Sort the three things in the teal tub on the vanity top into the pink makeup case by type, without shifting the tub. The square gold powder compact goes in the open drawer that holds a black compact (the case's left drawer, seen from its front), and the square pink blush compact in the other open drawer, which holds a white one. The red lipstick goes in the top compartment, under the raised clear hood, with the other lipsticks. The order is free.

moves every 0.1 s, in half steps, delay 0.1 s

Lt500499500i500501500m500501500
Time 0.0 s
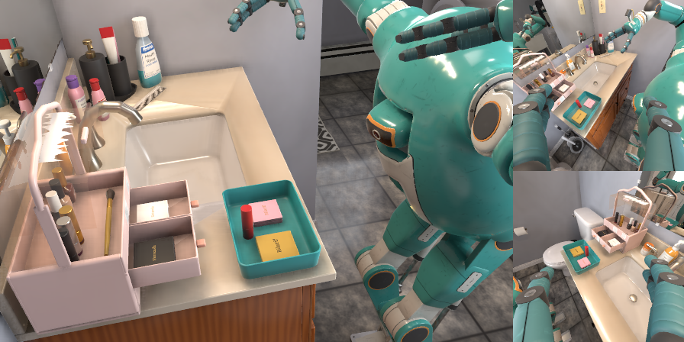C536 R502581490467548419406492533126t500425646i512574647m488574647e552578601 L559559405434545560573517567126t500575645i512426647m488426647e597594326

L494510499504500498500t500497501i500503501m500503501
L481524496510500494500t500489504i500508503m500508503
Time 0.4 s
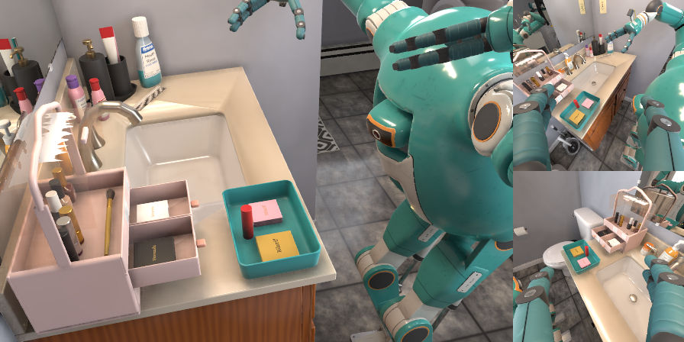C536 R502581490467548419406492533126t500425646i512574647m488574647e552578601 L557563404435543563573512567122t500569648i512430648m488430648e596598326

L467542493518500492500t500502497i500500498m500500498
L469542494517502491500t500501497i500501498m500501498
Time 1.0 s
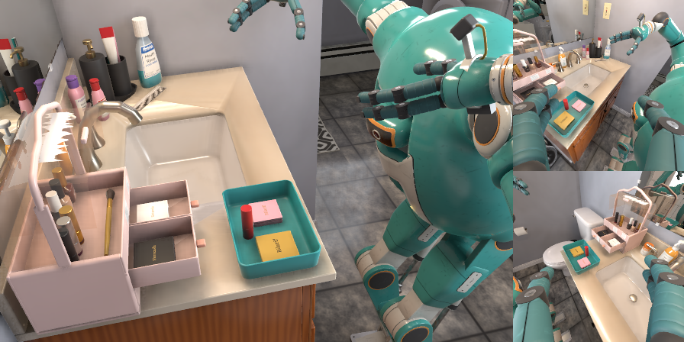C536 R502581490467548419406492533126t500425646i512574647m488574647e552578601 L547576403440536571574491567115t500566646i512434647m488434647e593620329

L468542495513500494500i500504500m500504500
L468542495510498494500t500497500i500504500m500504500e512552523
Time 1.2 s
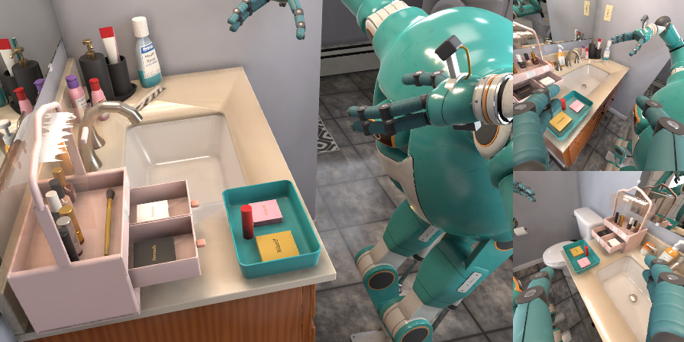C536 R502581490467548419406492533126t500425646i512574647m488574647e552578601 L542582402441533574574484566108t500563646i512438647m488438647e593631333

L467540497509498496500t500493500i500504500m500504500e534538517
L469540498506498497500t500497500i500504500m500504500e561516507
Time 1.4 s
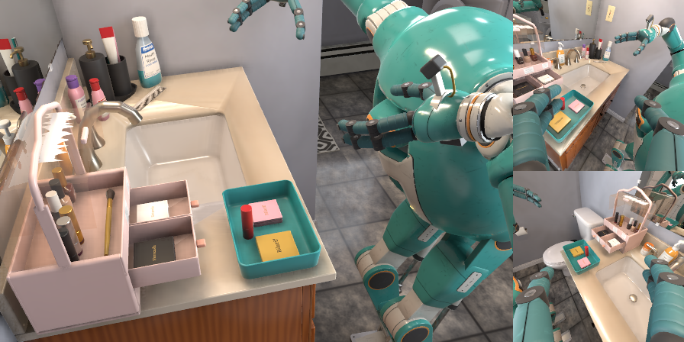C536 R502581490467548419406492533126t500425646i512574647m488574647e552578601 L540585402441531575573481566105t500562646i512439647m488439647e594634335

L469540498504498498500t500493500i500504500m500504500e580494497
L469540498503496499500t500499500i500505500m500505500e576480495
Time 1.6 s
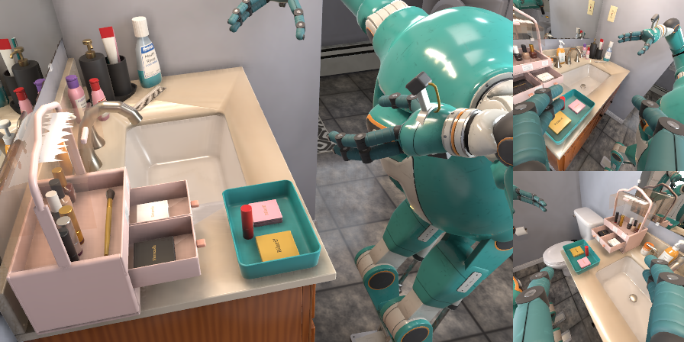C536 R502582490467548419406492533126t500425646i512574647m488574647e552578601 L536590402441530575573479565099t500558646i512442647m488442647e600636336

L469540498500496500500t500493500e562478496
L469542501497496501500t500499500i500505500m500505500e546476496
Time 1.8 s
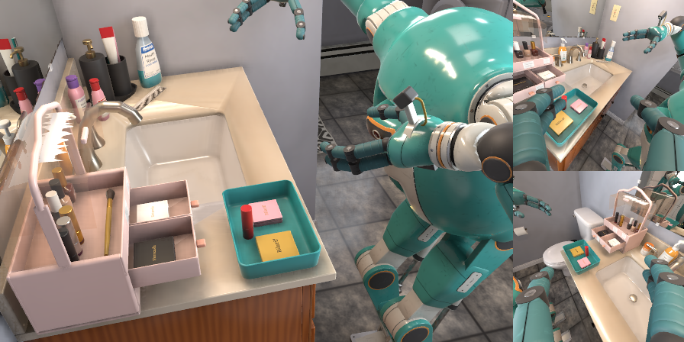C536 R502582490467548419406492533126t500425646i512574647m488574647e552578601 L533594402440530574572478566094t500556646i512444647m488444647e609634335

L468540503496496502500t500492500i500504500m500504500e535474495
L468540503496496502500i500505500m500505500e524474495
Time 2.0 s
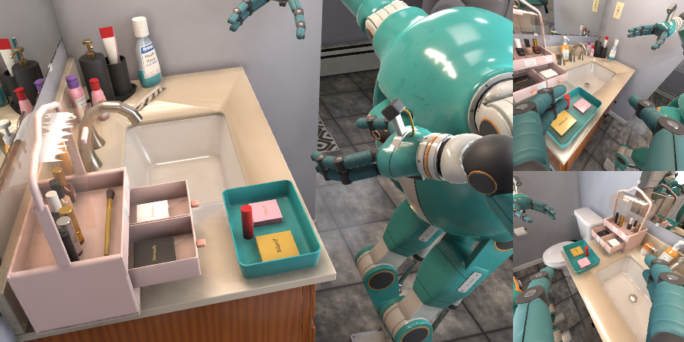C536 R502581490467548419406492533126t500425646i512574647m488574647e552578601 L529599402439530573571479567089t500554646i512447647m488447647e614631335

L468540503494496503500t500492500i500504500m500504500e512482495
L468540503494496503500t500495500i500505500m500505500
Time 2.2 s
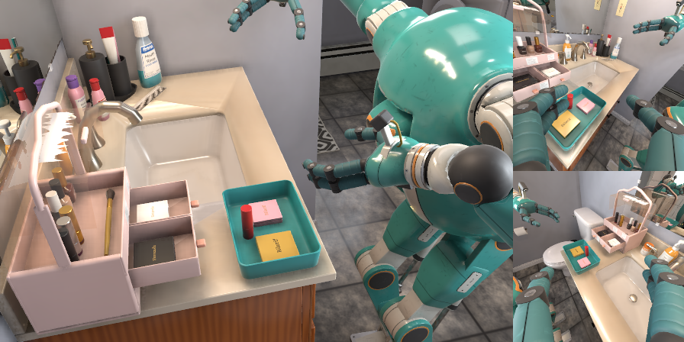C536 R502581490467548419406492533126t500425646i512574647m488574647e552578601 L526603403438531572570481568082t500549646i512449647m488449647e617628334

L468540503495494501500t500494500i500505500m500505500
L467538502494494503500i500505500m500505500
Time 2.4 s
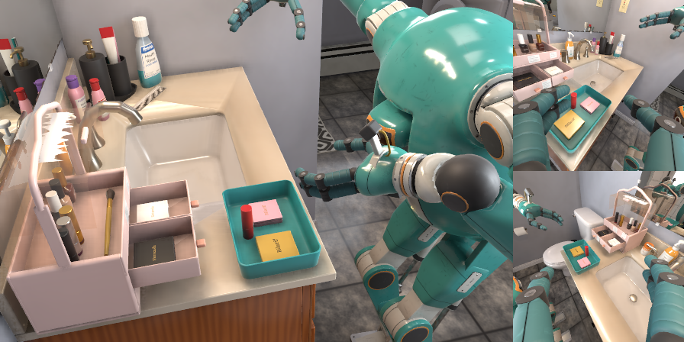C536 R502581490467548419406492533126t500425646i512574647m488574647e552578600 L521609403436532570569484570075t500545646i512453647m488453647e617628333

L468540503492496502500t500495500i500505500m500505500
L469540501492496502500t500496500i500505500m500505500
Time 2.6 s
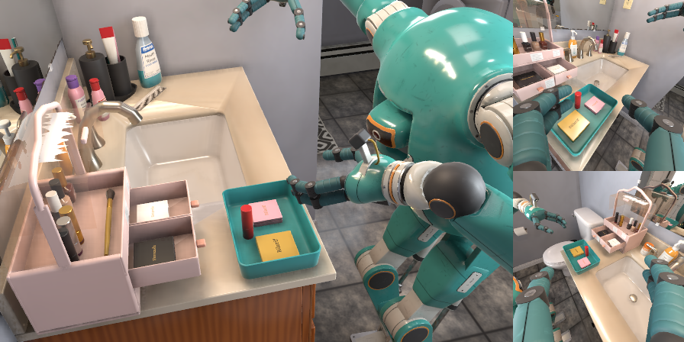C536 R502581490467548419406492533126t500425646i512574647m488574647e552578600 L519612403435533569568486572070t500543646i512455647m488455647e616628333

L469540501495496501500i500505500m500505500
L468540503495496501500t500496500i500506500m500506500
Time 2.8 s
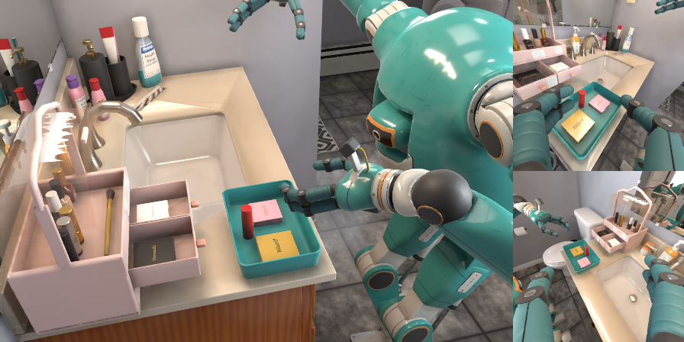C536 R502581490467548419406492533126t500425646i512574647m488574647e552578600 L514617404434534567567489573064t500540646i512458647m488458647e614628333

L468540503494496503500t500495500i500505500m500505500
L468540503494494503500t500495500i500506500m500506500
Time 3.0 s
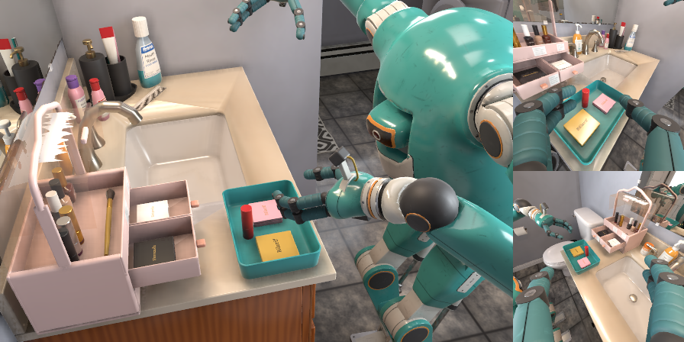C536 R502581490467548419406492533126t500425646i512574647m488574647e552578600 L512621404433535565567490574060t500538646i512461647m488461647e613628333

L468540503494494503500t500494500i500505500m500505500
L468540503494496503500t500495500i500505500m500505500
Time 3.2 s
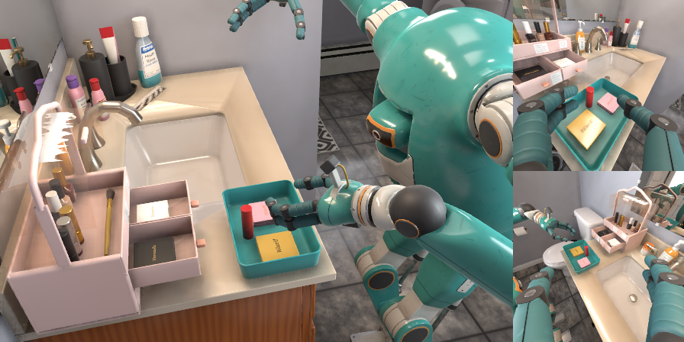C536 R502581490467548419406492533126t500425646i512574647m488574647e552578600 L507626404431535563565494576052t500534646i512465647m488465647e610629333

L468540503495496501500t500494500i500505500m500505500
L468540503493496500500i500505500m500505500
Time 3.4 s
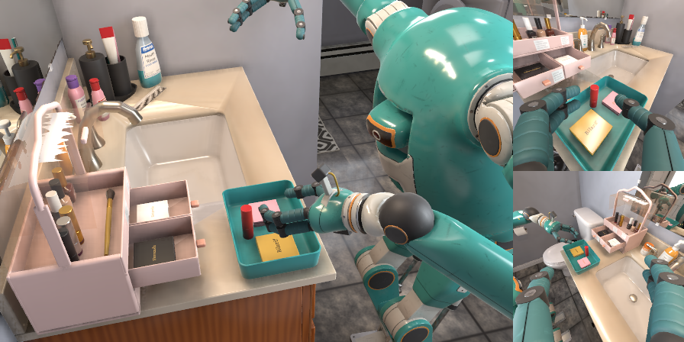C536 R502581490467548419406492533126t500425646i512574647m488574647e552578600 L505630404430536561565496576048t500532646i512466647m488466647e609630333

L471536502495496501500t500496500i500505500m500505500
L477530500495496501500i500505500m500505500
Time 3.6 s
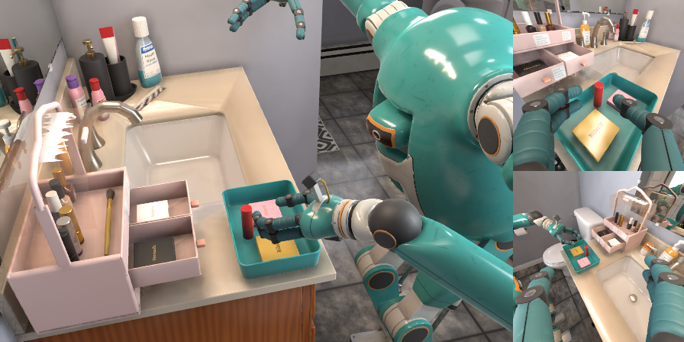C536 R502581490467548419406492533126t500425646i512574647m488574647e552578600 L501634405429537560563498577043t500529646i512469647m488469647e606631333

L486520501t500493498i500504499m500504499
Lt500488496i500508498m500508498
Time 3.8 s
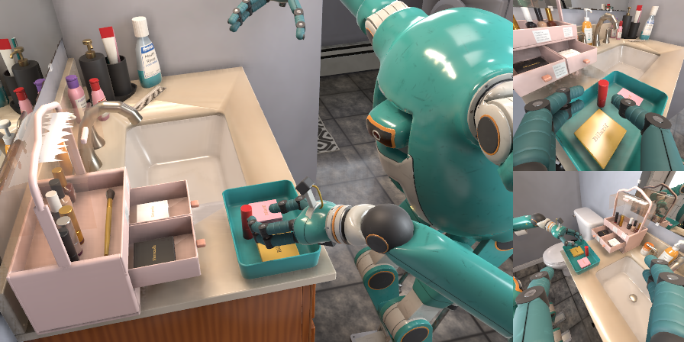C536 R502581490467548419406492533126t500425646i512574647m488574647e552578600 L499637405428538558563500578038t500527646i512472647m488472647e604633334

L500502500499500502500t500500499i500502500m500502500
L500500500t500504501
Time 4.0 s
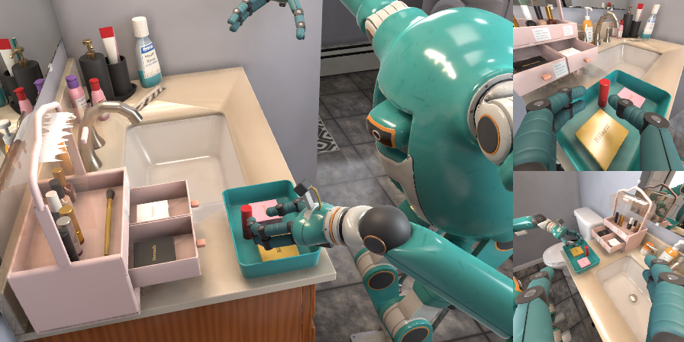C536 R502581490467548419406492533126t500425646i512574647m488574647e552578600 L498637405428538558562500578027t500520644i512476646m488476646e603634335

hold
L498506511500494500500
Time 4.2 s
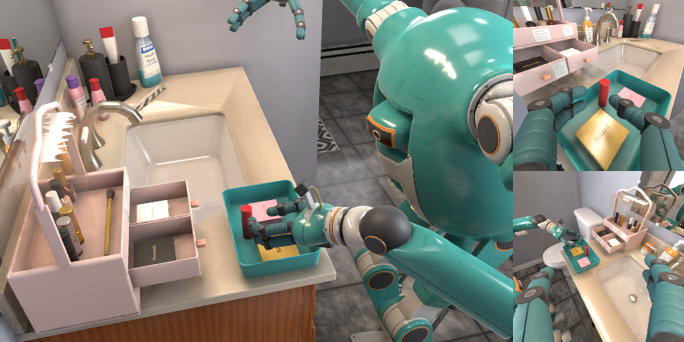C536 R502581490467548419406492533126t500425646i512574647m488574647e552578600 L498637405428537558563500578032t500525645i512475646m488475646e603634335

L498514527500486500500
L493516533501484498500
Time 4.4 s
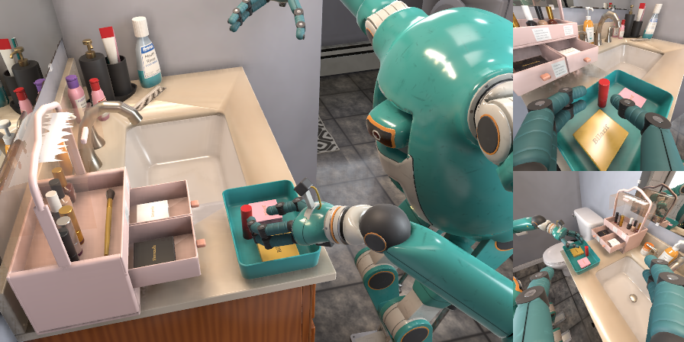C536 R502581490467548419406492533126t500425646i512574647m488574647e552578601 L498639407426538556560500580034t500526645i512475647m488475647e603636335

L483516529500488500500
L479514525500494500500
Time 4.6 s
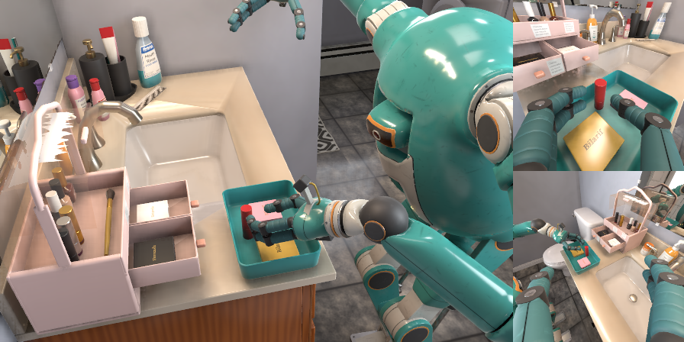C536 R502581490467548419406492533126t500425646i512574647m488574647e552578600 L497640410423537551555500583034t500526645i512475647m488475647e601642339

L478512518
L479512513500498500500
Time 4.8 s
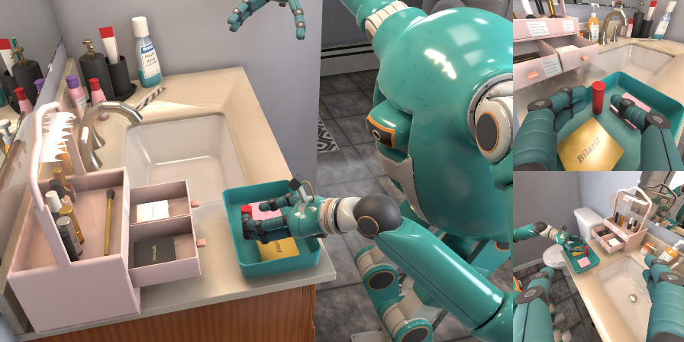C536 R502581490467548419406492533126t500425646i512574647m488574647e552578600 L495642413422537550554500584034t500526645i512475647m488475647e597647342

L479510513
L485508510
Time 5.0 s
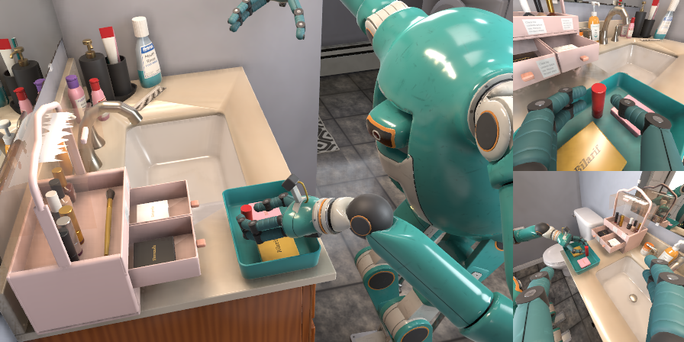C536 R502581490467548419406492533126t500425646i512574647m488574647e552578600 L492643415422537550554500584034t500526645i512475647m488475647e593650345

hold
L500500500
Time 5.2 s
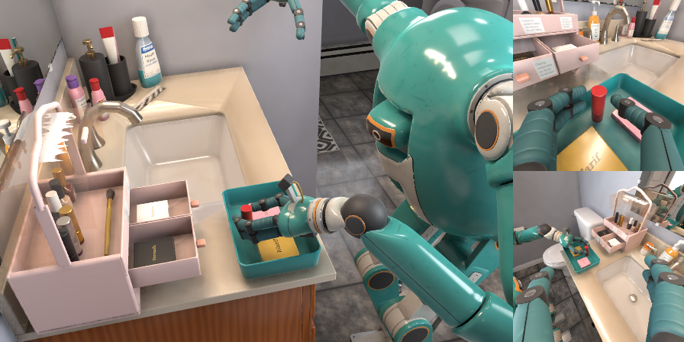C536 R502581490467548419406492533126t500425646i512574647m488574647e552578600 L491644415422537550554500584034t500526645i512475647m488475647e593650345

hold
Lt500499500i500501500m500501500
Lt500495500i500505500m500505500
hold
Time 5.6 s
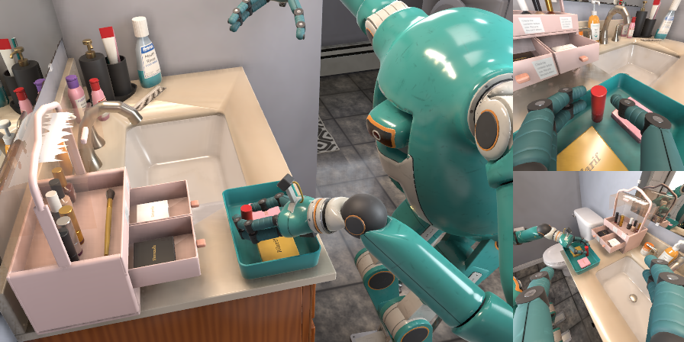C536 R502581490467548419406492533126t500425646i512574647m488574647e552578600 L491643415422537550554500584034t500526645i512475647m488475647e593650345

Lt500495500i500505500m500505500
Lt500495500i500505500m500505500
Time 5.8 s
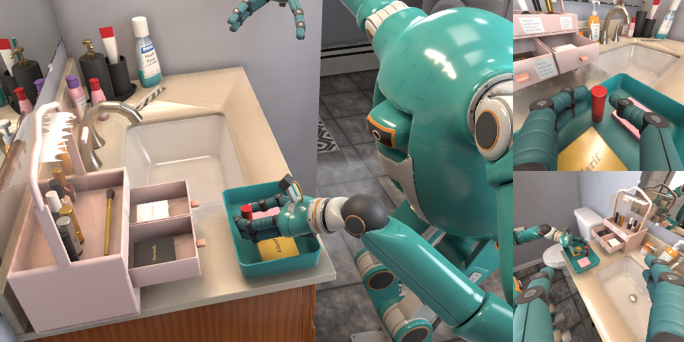C536 R502581490467548419406492533126t500425646i512574647m488574647e552578600 L491643415422537550554500584027t500523645i512478647m488478647e593650345

Lt500495500i500505500m500505500
Lt500495500i500505500m500505500
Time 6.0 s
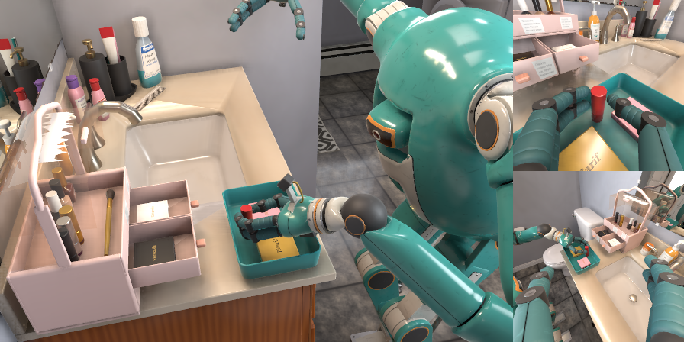C536 R502581490467548419406492533126t500425646i512574647m488574647e552578600 L491643415422537550554500584021t500519645i512481647m488481647e593650345

Lt500501500i500505500m500502500
Lt500497499i500502499m500502499
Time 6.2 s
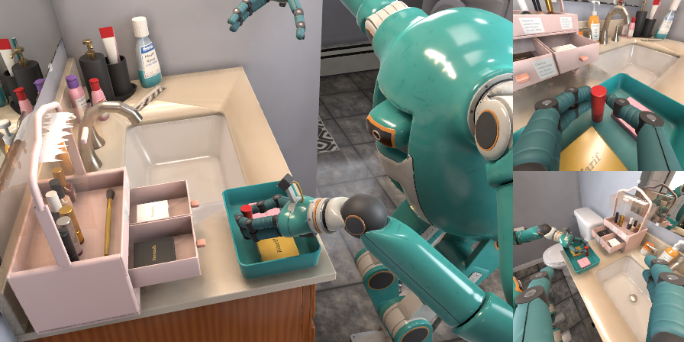C536 R502581490467548419406492533126t500425646i512574647m488574647e552578601 L491643415422537550554500584019t500518646i512483647m488482647e593650345

Lt500494497i500504498m500504498
Lt500489496i500505497m500506497
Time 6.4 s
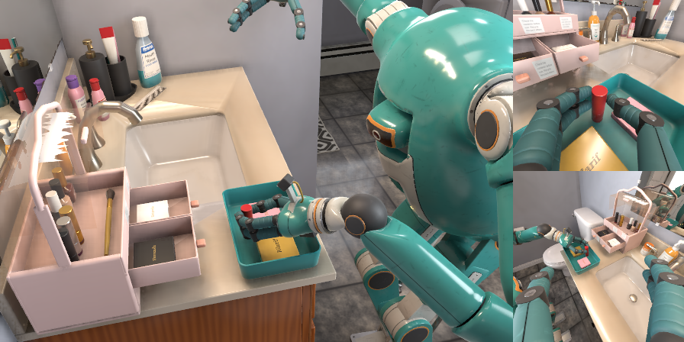C536 R502581490467548419406492533126t500425646i512574647m488574647e552578601 L491643415422537550554500584019t500519646i512484647m488483647e593650345

L498490499m500506498
L496472500t500492497
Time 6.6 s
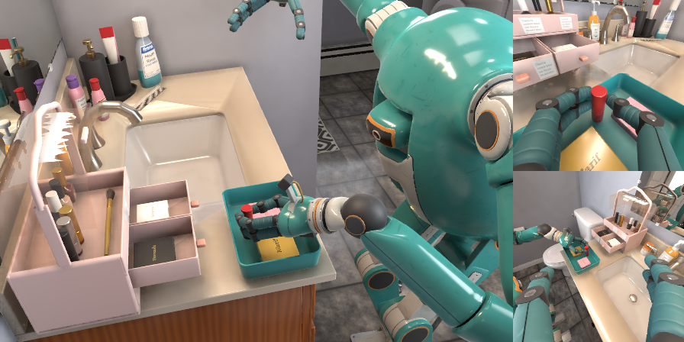C536 R502581490467548419406492533126t500425646i512574647m488574647e552578601 L491643415422537550554500584017t500518645i512484646m488483646e593650345

L485448498500498500500i500506498
L472430496500496500500m500507498
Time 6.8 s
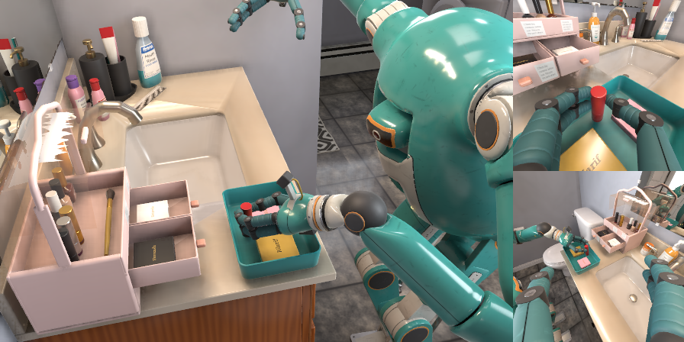C536 R502581490467548419406492533126t500425646i512574647m488574647e552578601 L490641415422537550554500584017t500517645i512483646m488483646e591649344

L465420493500496500500
L460414493500494500500
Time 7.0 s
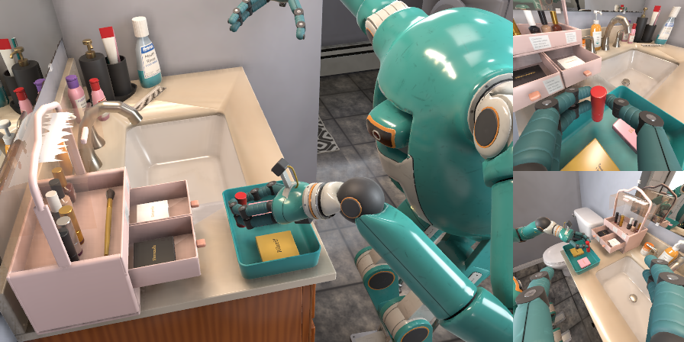C536 R502581490467548419406492533126t500425646i512574647m488574647e552578600 L488633415421537549552500585016t500517645i512484646m488483646e584646343

L454414492502490501500
L447418492502484501500
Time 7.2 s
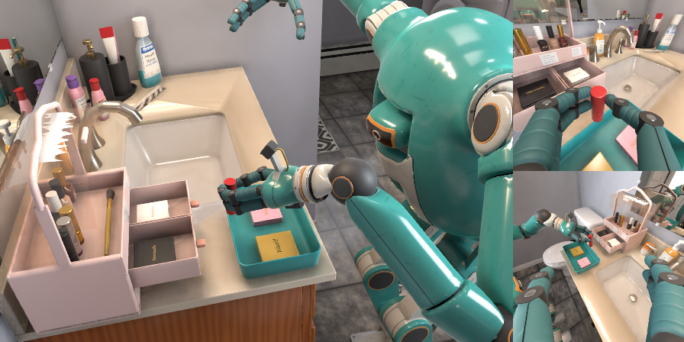C536 R502581490467548419406492533126t500425646i512574647m488574647e552578600 L483624414420538547551500586016t500517645i512484646m488483646e576642342

L436432491500474500500
L424450488500464500500
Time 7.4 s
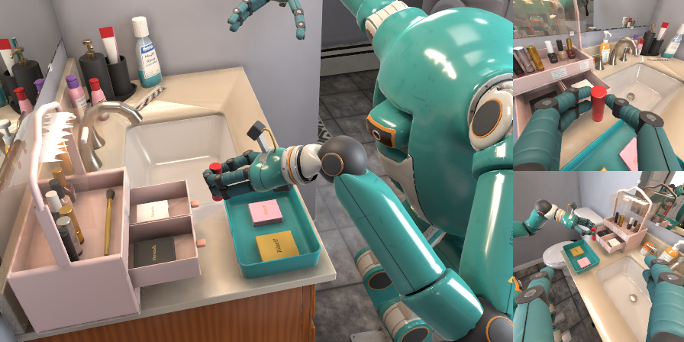C536 R502581490467548419406492533126t500425646i512574647m488574647e552578600 L477615413417537542546500589016t500517645i512484646m488483646e567637343

L416466489500456500500
L414478490500452500500e410484564
